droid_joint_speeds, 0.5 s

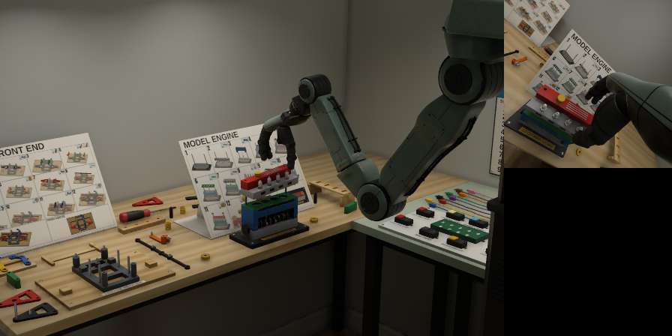R joints -4 28 115 -6 -103 -2, 675 38 1047, 6 -8 -100, 100 2 6, 81, tips 19 6 149, 30 107 150, 8 106 150, -13 49 80. Torso joints 645. Base. Camera -873 1419 1648, 74 -61 -29, -64 -77 0

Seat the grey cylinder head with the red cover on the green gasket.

[0.13, -0.09, 0.00, 0.09, 0.14, -0.08, 0.29, 0.000, 0.000, 0.000, 0.000, 0.000, 0.000, 0.000, 0.000, 0.000, 0.000, 0.000, 0.000, 0.000, 0.000, 0.000, 0.000]
